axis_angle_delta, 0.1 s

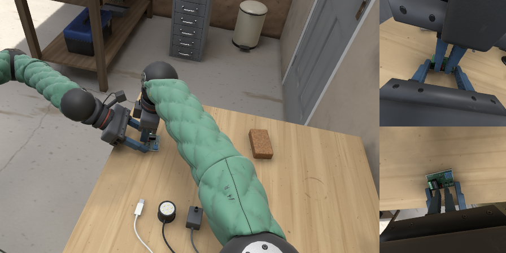R 657 71 32, -15 9 -98, -53 -85 0, 10. L 658 69 16, 71 -44 -54, -53 -85 0, 59. Camera 413 -470 686, 42 57 -71, 86 -50 11

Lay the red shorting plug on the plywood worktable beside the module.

right position: 0.0 0.1 -0.6
left position: 0.0 0.0 0.0; rotation: 0.66 -0.69 0.30 0.1; gripper: 4.9
